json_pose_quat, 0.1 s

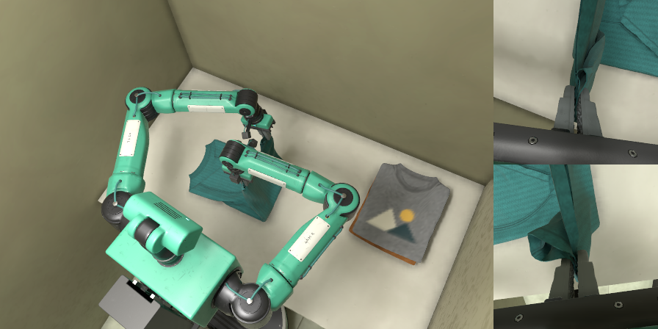R 422 63 274, 0 -6 -100, 17 -98 6, 6. L 616 103 275, 5 -25 -97, -17 95 -26, 5. Base. Camera 6 -495 1792, 28 35 -89, 58 -80 -13
{"right": {"position": [0.422, 0.063, 0.274], "rotation": [0.029, 0.996, 0.087, -0.002], "gripper": 0.006}, "left": {"position": [0.616, 0.103, 0.275], "rotation": [0.014, -0.088, 0.988, -0.128], "gripper": 0.005}, "base": [0.000, 0.000, 0.000]}

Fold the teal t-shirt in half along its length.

{"right": {"position": [0.420, 0.075, 0.261], "rotation": [0.035, 0.996, 0.087, -0.001], "gripper": 0.007}, "left": {"position": [0.614, 0.114, 0.261], "gripper": 0.000}}
